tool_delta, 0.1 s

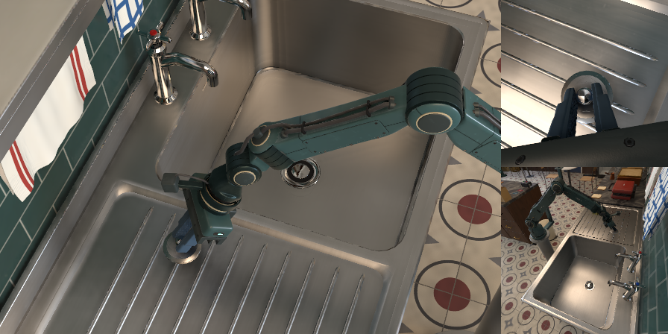R -163 1234 652, -52 84 -14, -27 0 96, 19. Camera 2188, -3 84 54, 100 4 0

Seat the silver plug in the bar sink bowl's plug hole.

R490523458497500505481
